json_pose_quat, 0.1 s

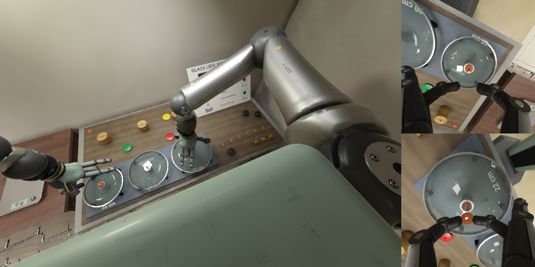R 395 -83 108, 1 0 -100, -87 50 0, 17, tips 0 -20 129, 23 89 140, 0 15 130, -23 87 142. L 393 356 156, 1 1 -100, -34 94 0, 27, tips 0 24 129, 23 -100 132, 0 -21 130, -23 -102 129. Base. Camera 115 -25 730, 47 -20 -86, -38 -92 0
{"right": {"position": [0.395, -0.083, 0.108], "rotation": [0.003, -0.500, 0.866, 0.000], "gripper": 0.017, "thumb": [0.000, -0.020, 0.129], "index": [0.023, 0.089, 0.140], "middle": [0.000, 0.015, 0.130], "ring": [-0.023, 0.087, 0.142]}, "left": {"position": [0.393, 0.356, 0.156], "rotation": [0.003, -0.173, 0.985, 0.002], "gripper": 0.027, "thumb": [0.000, 0.024, 0.129], "index": [0.023, -0.100, 0.132], "middle": [0.000, -0.021, 0.130], "ring": [-0.023, -0.102, 0.129]}, "base": [0.000, 0.000, 0.000]}

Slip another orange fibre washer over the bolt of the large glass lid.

{"right": {"position": [0.393, -0.089, 0.103], "gripper": 0.002, "thumb": [0.000, -0.014, 0.126], "middle": [0.000, 0.008, 0.127], "ring": [-0.023, 0.090, 0.139]}, "left": {"rotation": [0.003, -0.173, 0.985, 0.003], "gripper": 0.028, "index": [0.023, -0.103, 0.128]}}
